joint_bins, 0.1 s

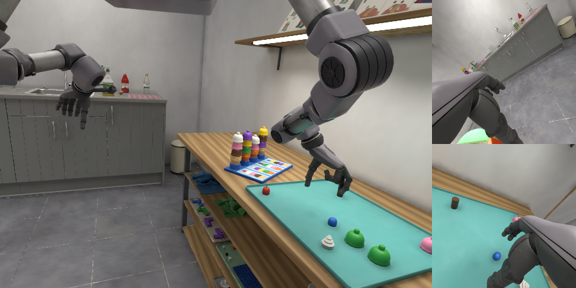R joints -44 25 106 -13 -79 126, 111 -500 898, 0 0 -100, -27 -96 0, 84, tips 15 -2 125, 25 96 126, 5 96 126, -11 40 66, -27 37 59. L joints -30 23 132 157 76 -125, 312 333 1008, 9 21 -97, -76 -61 -20, 96, tips 15 12 123, 26 -105 124, 5 -106 125, -16 -106 122, -40 -102 103. Torso joints 662. Base. Camera -623 -117 1211, 96 -5 -27, -3 -100 8

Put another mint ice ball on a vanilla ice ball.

119 132 120 130 141 139 223 128 128 128 128 128 128 128 128 128 128 128 128 128 128 128 128 128 128 128 128 128 255 128 128 128 128 128 128 128 128 128 128 128 128 128 128 128 128 128 128 128
